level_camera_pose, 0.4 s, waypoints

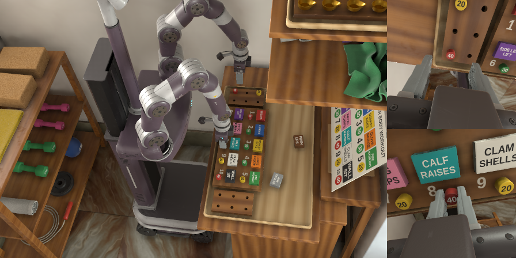R -35 1613 1071, -1 100 -1, -16 -1 -99, 20. L 57 1525 1369, -1 100 -1, -17 -1 -99, 60. Base. Camera 2443, -8 81 58, 99 10 0
R491903518499600499484499401020 L514881592499600499483499401060 B500500500

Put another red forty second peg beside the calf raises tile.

R491905518499600500484499401000
